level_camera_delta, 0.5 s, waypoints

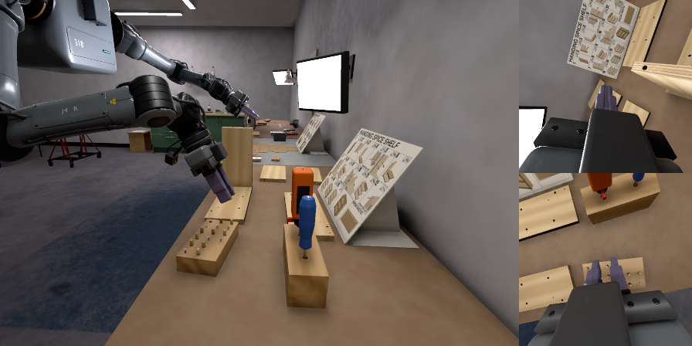R -74 216 555, 47 88 -6, -14 0 -99, 20. L -17 70 1055, 77 49 -41, -57 81 -11, 0. Base. Camera 1227, 1 28 96, 100 -2 0

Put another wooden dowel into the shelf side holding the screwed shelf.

R438560517501506506500 L500500500 B500500500
